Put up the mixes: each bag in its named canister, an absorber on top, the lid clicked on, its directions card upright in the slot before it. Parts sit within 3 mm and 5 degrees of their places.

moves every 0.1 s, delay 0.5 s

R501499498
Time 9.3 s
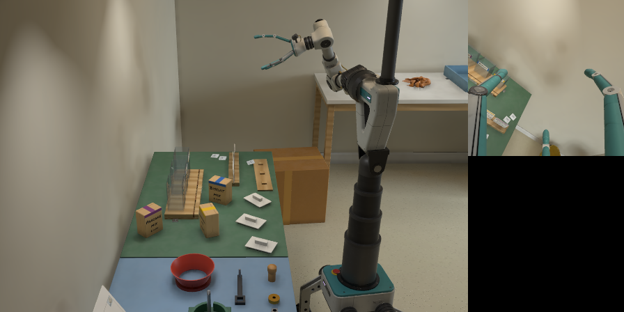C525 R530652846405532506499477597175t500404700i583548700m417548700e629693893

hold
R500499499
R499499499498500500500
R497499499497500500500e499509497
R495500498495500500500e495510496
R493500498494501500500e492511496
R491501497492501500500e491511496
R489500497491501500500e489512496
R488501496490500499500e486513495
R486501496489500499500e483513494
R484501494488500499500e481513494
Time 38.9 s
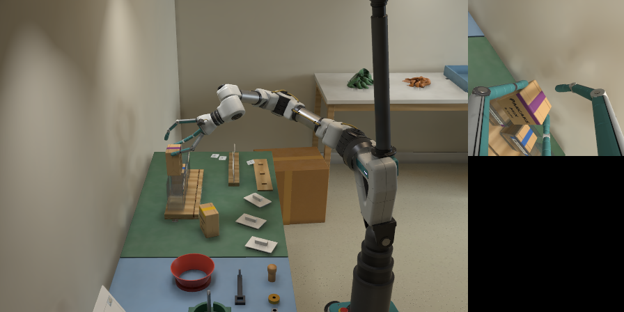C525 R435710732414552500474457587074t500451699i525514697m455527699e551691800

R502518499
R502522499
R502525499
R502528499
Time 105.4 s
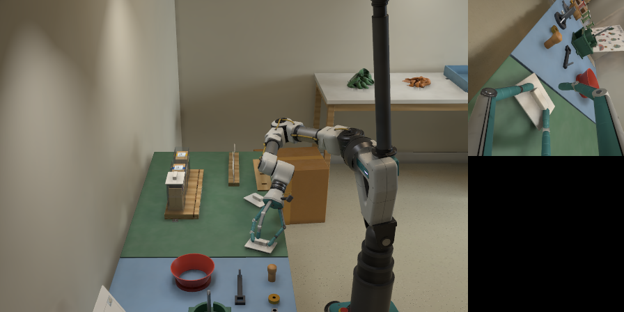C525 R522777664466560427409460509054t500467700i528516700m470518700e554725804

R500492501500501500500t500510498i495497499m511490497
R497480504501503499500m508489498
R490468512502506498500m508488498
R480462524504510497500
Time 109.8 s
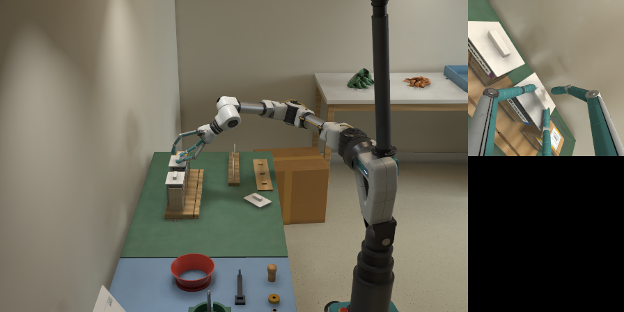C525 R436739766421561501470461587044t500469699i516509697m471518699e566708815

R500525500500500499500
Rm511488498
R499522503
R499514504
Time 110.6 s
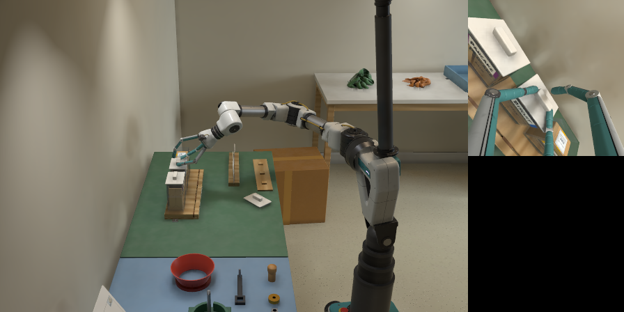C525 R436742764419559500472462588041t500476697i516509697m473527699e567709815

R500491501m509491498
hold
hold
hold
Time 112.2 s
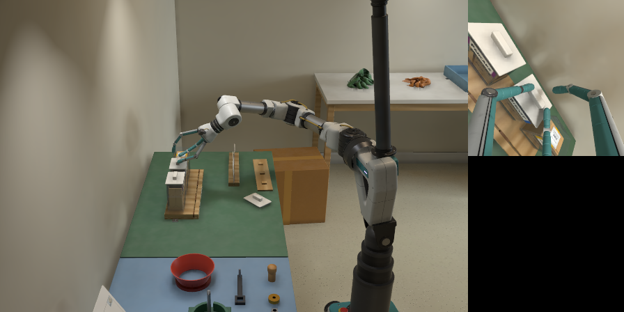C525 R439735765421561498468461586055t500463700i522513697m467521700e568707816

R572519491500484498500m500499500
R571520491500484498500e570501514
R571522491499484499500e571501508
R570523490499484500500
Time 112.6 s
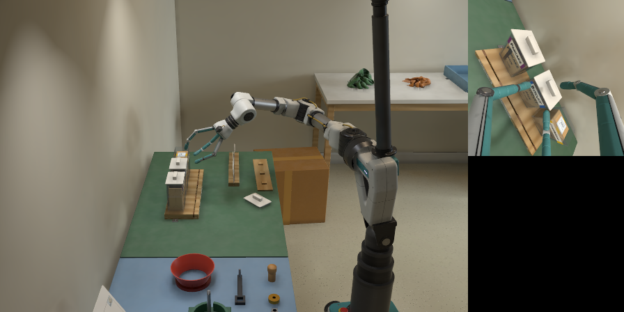C525 R459736763424564487454461580071t500457700i536520699m463522700e585708823

R570525490499484500500
R569526490499484501500
R568527490498484501500e574503491
R567529490498484502500e575508487
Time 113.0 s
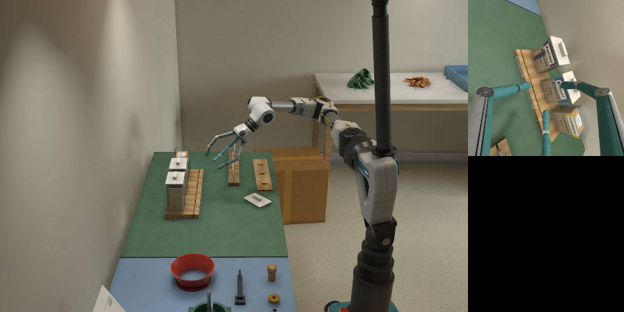C525 R484744760428565473439462570072t500457700i536521699m463521700e606708828

R563530489498485503500e568514483
R557532489498486503500e563519482
R544529489498488503500
R530526490499491502500
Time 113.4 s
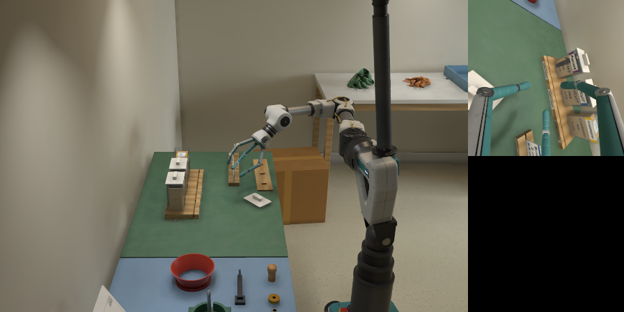C525 R503751757433564463430462560072t500457700i536521699m463521700e630708828

R516517492499494502500
hold
hold
hold
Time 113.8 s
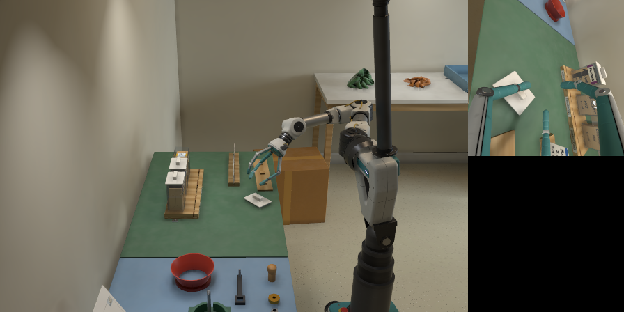C525 R523762753437560450423460549072t500457700i536521699m463521700e650712823

hold
hold
R497508496
R493516493
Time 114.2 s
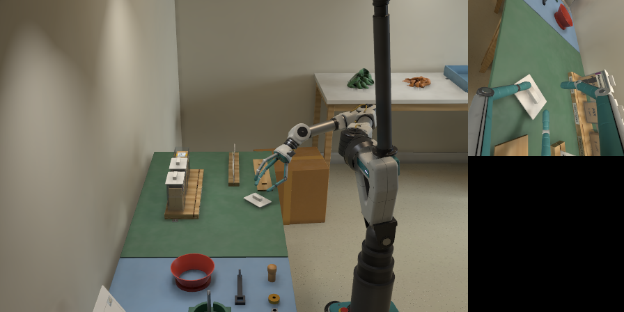C525 R526765752438559448421459547072t500457700i536521699m463521700e654715822

R490523490
R489524490
R491521491
R493518492
R496512494
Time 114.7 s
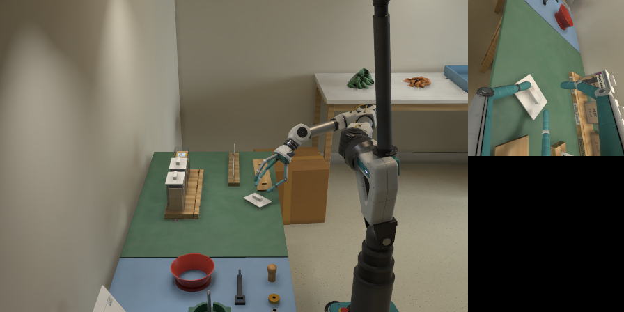C525 R525767751439559448421460547072t500457700i536521699m463521700e652715822

hold
hold
hold
hold
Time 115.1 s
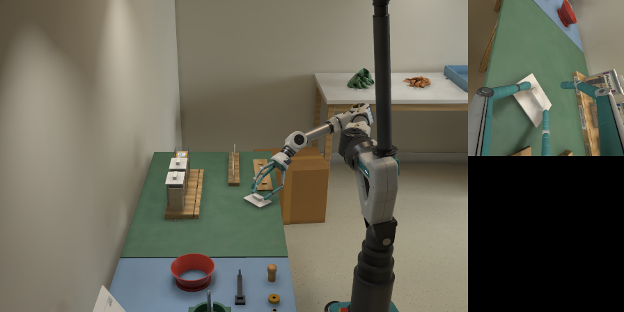C525 R522775749439559448421460547072t500457700i536521699m463521700e645715825

Rt500505500i495498500m505497500
Rt500511500i490495500m510494500
Rt500512500i490494500m510494500
Rt500512500i490494500m511493500
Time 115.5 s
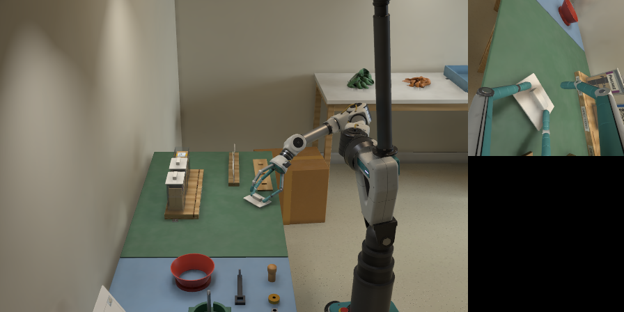C525 R521776748439559448421460547071t500459699i536521699m464522700e644715825

Rt500501500i500499500m502498499
Rt500504499i497498499m507493498
Rt500508498i493496498m512489496
Rt500509498m511491497
R500491499501501500500t500511498i494497499m511490497
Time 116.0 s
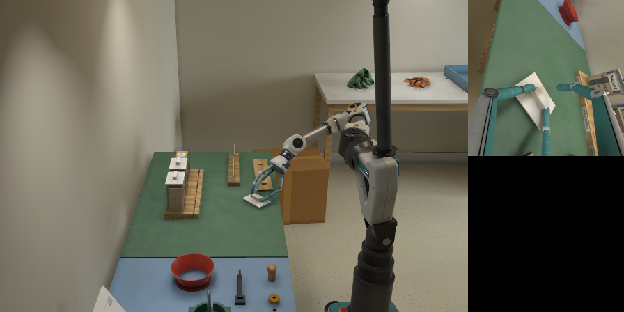C525 R521777748439559448421460547051t500468700i525515699m471519701e643715825

R498478500501502499500m510489497
R490464505501505498500m509487497e497493501
R478454512501508498500e488492503
R465452519501511498500e478492506
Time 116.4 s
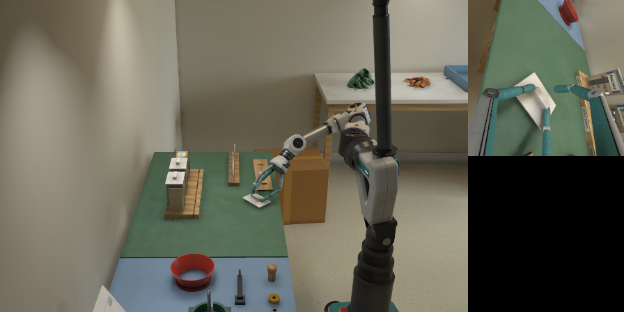C525 R521777748439559448421460547045t500468700i518511698m473519700e643715825

R456453525501513498500e468492507
R450457528501514498500e463494508
R447460530502514498500e459496508
R445464531501514499500
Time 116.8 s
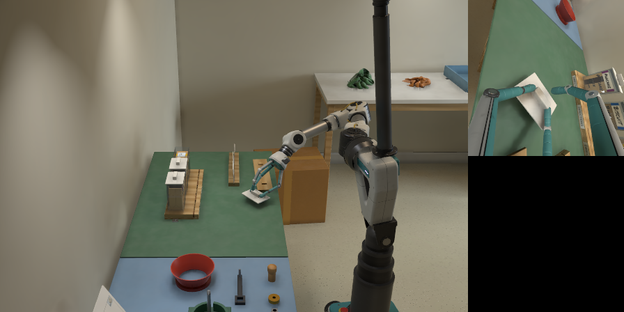C525 R519769750438561451423460549043t500469700i516509697m473520700e642712826

R444466532501514500500m508486497
R444468532501514500500
R443470533501514500500
R442472533501514501500
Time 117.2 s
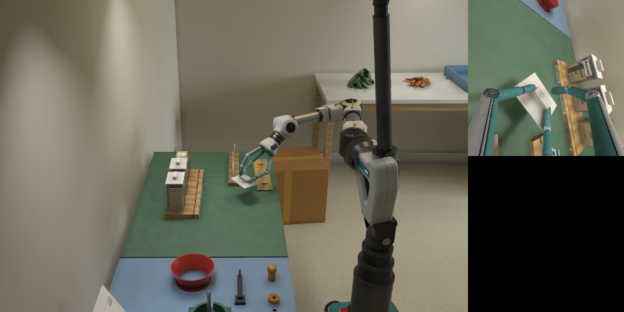C525 R503755759433563460429462559043t500469700i516509697m473520700e631710828

R442474534501515501500
R442475534501515502500
R441476533500514502500
R441478534500514503500
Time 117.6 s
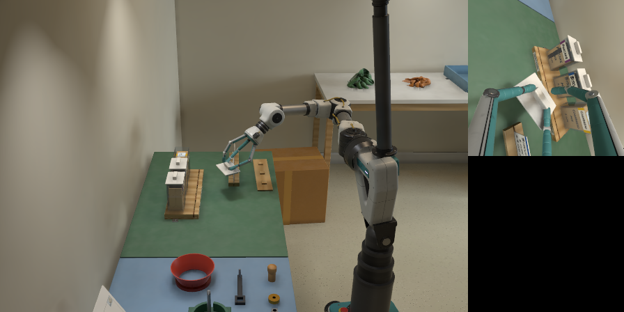C525 R485746770429564471438462568043t500469700i516509697m472519700e616709829

R440480534500514503500
R442484534500514504500
R443487533500513504500
R451494529500512504500e463498488
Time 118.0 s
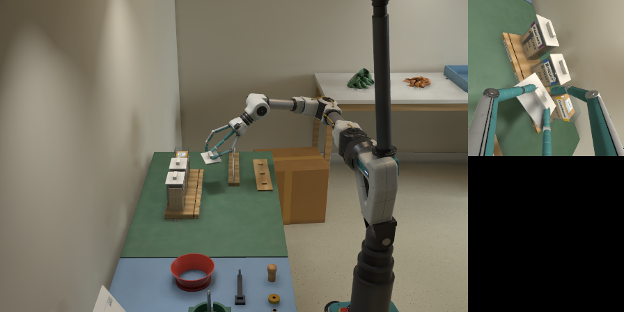C525 R463737783424563483451461578043t500469700i516510697m472519700e601708828

R462500522500510503500e472498490
R475503514
R488502507
hold
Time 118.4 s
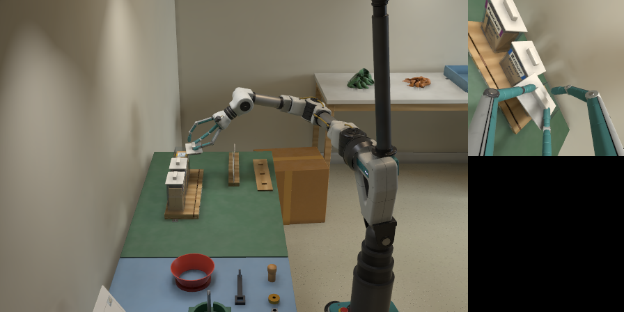C525 R444733795421561494463460584043t500469700i516510697m472519700e587708824

R500499500501501501500
hold
hold
hold
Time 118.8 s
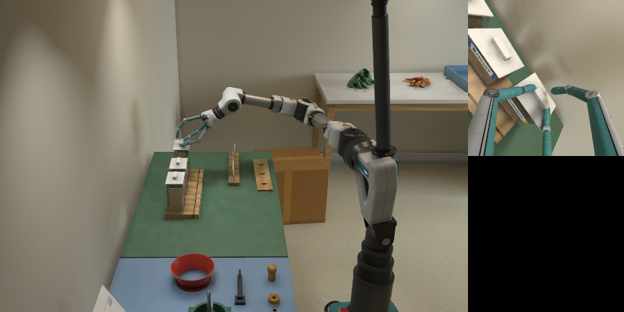C525 R436734800420560499470460587043t500469700i516510697m472519700e580708821

hold
R502502498499501500500
R502507498498501499500
R503510498
